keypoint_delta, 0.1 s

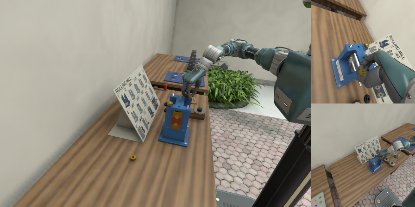R 204 378 779, -1 100 0, -87 -1 -50, 16, tips 15 32 124, 24 60 125, 5 65 125, -10 43 56, -22 42 51. Base. Camera 1362, 4 49 87, 100 -8 0

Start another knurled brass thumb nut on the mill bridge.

R500500500490499488512500511t503525491i498488496m500482492r500500500l501500500 B500500500
